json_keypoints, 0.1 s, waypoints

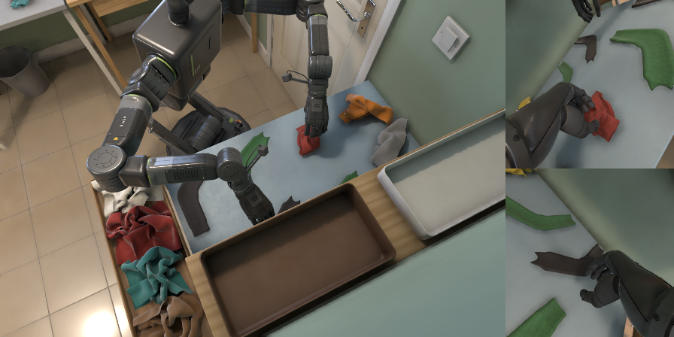R 543 -389 107, 0 0 -100, 94 -35 0, 30, tips 15 24 124, 21 70 125, 4 69 125, -12 70 122, -27 72 109. L 546 -33 68, 0 0 -100, -45 89 0, 25, tips 15 -27 124, 21 -66 126, 4 -66 126, -12 -67 121, -28 -69 109. Base. Camera 668 -619 1043, -21 34 -92, 88 47 -3
{"right": {"points": [542.9, -388.4, 227.3, 519.3, -380.0, 107.3, 566.1, -397.4, 107.3], "thumb": [14.5, 24.5, 124.5], "index": [21.2, 69.6, 125.1], "middle": [3.9, 69.1, 125.1], "ring": [-12.2, 69.6, 121.9], "little": [-27.1, 71.7, 109.3]}, "left": {"points": [545.1, -32.8, 187.8, 535.5, -12.6, 67.8, 555.6, -52.6, 67.8], "thumb": [15.3, -26.6, 124.3], "index": [21.1, -66.4, 125.6], "middle": [3.6, -66.5, 125.6], "ring": [-12.4, -66.9, 121.5], "little": [-27.8, -69.1, 108.8]}, "base": [0.0, 0.0, 0.000]}

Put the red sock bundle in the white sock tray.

{"right": {"points": [542.9, -388.4, 227.2, 519.3, -380.1, 107.2, 566.2, -397.6, 107.2], "thumb": [14.6, 24.1, 124.5], "index": [21.1, 69.7, 125.1], "middle": [4.0, 69.2, 125.0], "ring": [-12.2, 69.7, 121.9], "little": [-27.1, 71.9, 109.3]}, "left": {"points": [576.3, -16.5, 210.9, 562.8, 1.7, 91.0, 589.9, -33.6, 90.8], "thumb": [15.3, -26.8, 124.3], "index": [20.8, -66.7, 125.4], "middle": [3.7, -66.2, 125.5], "ring": [-12.4, -67.4, 121.6], "little": [-27.8, -68.7, 109.6]}}
